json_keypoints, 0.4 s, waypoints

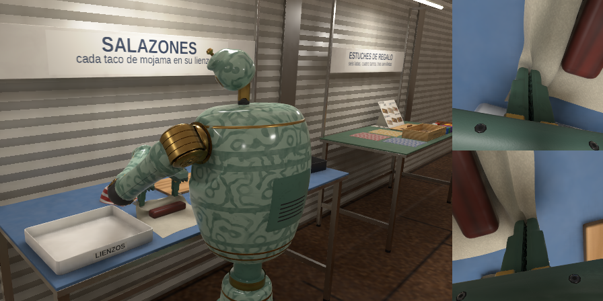R 517 -75 55, 12 0 -99, 99 1 12, 2. L 516 97 55, 13 0 -99, -99 -2 -13, 2. Base. Camera -770 867 643, 70 -68 -24, -69 -72 2
{"right": {"points": [502.0, -75.4, 174.5, 505.8, -75.4, 54.0, 527.7, -75.2, 56.8]}, "left": {"points": [500.8, 96.3, 174.1, 505.4, 96.6, 53.7, 527.0, 97.1, 56.5]}, "base": [0.0, 0.0, 0.000]}

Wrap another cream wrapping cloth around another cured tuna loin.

{"right": {"points": [456.0, -72.2, 186.9, 474.5, -72.4, 67.8, 495.2, -72.2, 73.0]}, "left": {"points": [454.4, 91.6, 186.3, 474.2, 92.5, 67.5, 494.7, 92.9, 72.7]}, "base": [-0.5, -1.1, 0.000]}
